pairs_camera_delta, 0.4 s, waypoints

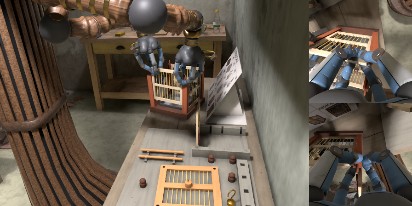R 156 -96 1240, -1 87 49, -98 9 -19, 5, tips 0 -5 168, 5 10 169, -5 20 177, -33 15 182. L -1 -153 1320, 27 91 31, -93 33 -14, 0, tips 0 0 174, 8 -4 178, 3 -16 180, -7 -11 174. Camera 673, -7 -90 -44

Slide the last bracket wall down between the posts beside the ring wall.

R: position x=+15 y=+4 z=-9 rotation rx=-1.0 ry=+1.5 rz=-0.7 grip=-5 thumb thumb_x=+0 thumb_y=+9 thumb_z=-7 index index_x=-22 index_y=-10 index_z=-19 middle middle_x=+5 middle_y=-39 middle_z=-30 ring ring_x=+56 ring_y=-15 ring_z=-39 | L: position x=-15 y=-5 z=+9 rotation rx=+1.0 ry=-0.8 rz=+1.5 thumb thumb_x=+0 thumb_y=-22 thumb_z=-19 index index_x=-40 index_y=+4 index_z=-36 middle middle_x=-3 middle_y=+47 middle_z=-39 ring ring_x=+32 ring_y=+11 ring_z=-28
